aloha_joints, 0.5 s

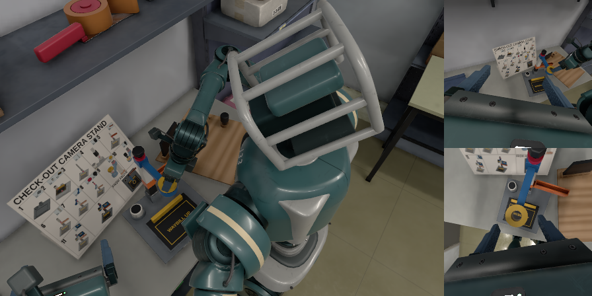R joints 98 -3 -86 111 -102 91 90, 319 116 315, 33 14 -94, 40 -92 0, 80. L joints 121 127 -55 122 -50 91 -20, 209 432 538, 80 -34 -50, -46 -88 -14, 110. Torso joints 483. Base. Camera -97 400 1039, 39 -49 -78, -79 -62 -1
[2.109, 2.212, -0.967, 2.137, -0.881, 1.588, -0.345, 1.00, 1.713, -0.046, -1.496, 1.938, -1.775, 1.587, 1.574, 0.72, 0.483, 0.000, 0.000, 0.000]

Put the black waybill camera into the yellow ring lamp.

[2.109, 2.212, -0.967, 2.137, -0.881, 1.588, -0.345, 1.00, 1.674, 0.205, -1.534, 2.111, -1.811, 1.588, 1.617, 0.72, 0.483, 0.000, 0.000, 0.000]
